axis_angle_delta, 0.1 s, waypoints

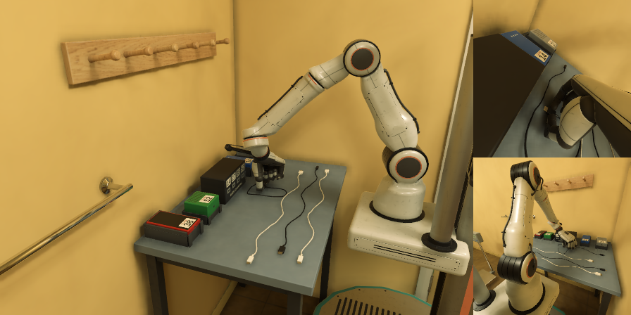R 549 -20 -3, 0 -1 -100, 2 -100 1, 1, tips 23 50 154, 26 83 156, 9 62 98, -14 57 87, -30 57 78. Base. Camera 70 1157 620, 42 -83 -36, -90 -45 -2

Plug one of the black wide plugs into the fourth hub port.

position: -0.1 0.0 -0.1; rotation: -0.32 0.36 0.88 0.5; gripper: 0.0; thumb: 0.6 2.6 -1.4; index: 0.4 -2.4 -1.4; middle: 0.0 0.0 -0.4; ring: 0.0 0.1 -0.4; little: 0.0 0.1 -0.3
base: 0.0 0.0 0.0
